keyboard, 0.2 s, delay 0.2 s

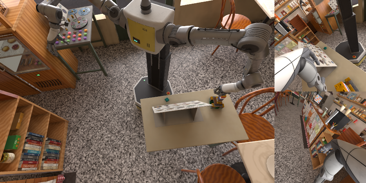R -625 713 745, 0 100 0, -58 0 -82, 104, tips 9 -10 133, 25 112 135, 6 113 135, -11 113 131. L 516 1016 475, 0 100 0, 100 0 -6, 29, tips 15 -20 123, 16 -82 125, 7 -48 80, -11 -44 71. Base. Camera 1268, -10 88 46, 99 11 0

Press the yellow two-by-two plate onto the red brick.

L> a17 r4 s5 z3
